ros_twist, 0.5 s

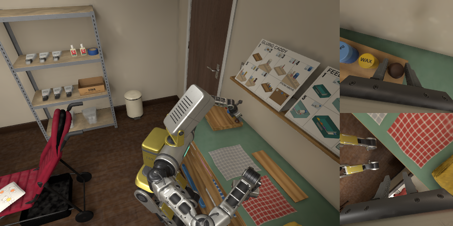R 429 -77 172, -3 15 -99, 98 18 0, 34. L 323 702 69, 40 40 -82, 70 -71 0, 44. Base. Camera 328 -710 1093, -32 73 -60, 91 41 0

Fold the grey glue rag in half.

right_twist: {linear: {x: 0.005, y: -0.002, z: -0.004}, angular: {x: 0.00, y: 0.00, z: -0.01}}
right_gripper: {position: 0.034}
left_twist: {linear: {x: -0.020, y: -0.023, z: 0.041}, angular: {x: 0.00, y: 0.00, z: 0.00}}
left_gripper: {position: 0.046}
cmd_vel: {linear: {x: 0.000, y: 0.000}, angular: {z: 0.000}}
